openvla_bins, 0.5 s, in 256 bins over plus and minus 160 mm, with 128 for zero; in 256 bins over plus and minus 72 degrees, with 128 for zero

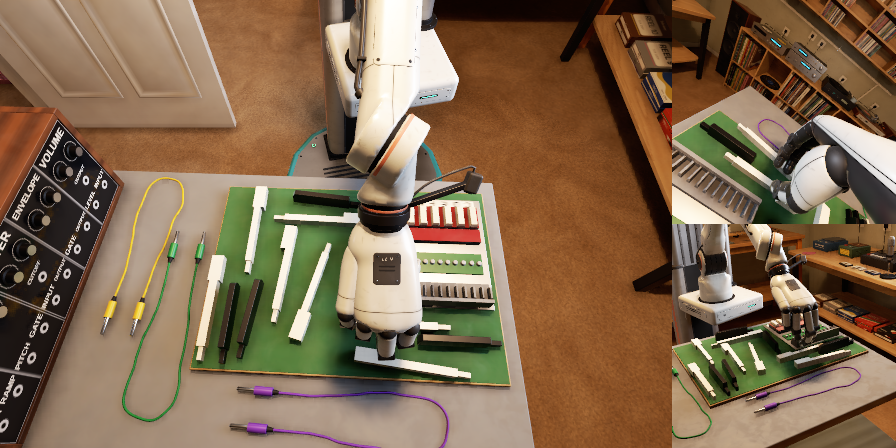R 85 149 610, 3 50 87, -3 87 -50, 19, tips 21 46 177, 34 86 178, 9 87 178, -14 57 94, -30 55 85. Camera 1545, -3 -48 -88

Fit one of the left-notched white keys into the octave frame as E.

128 128 129 128 128 128 36 128 128 128 128 128 128 128 128 128 128 128 128 128 128 128
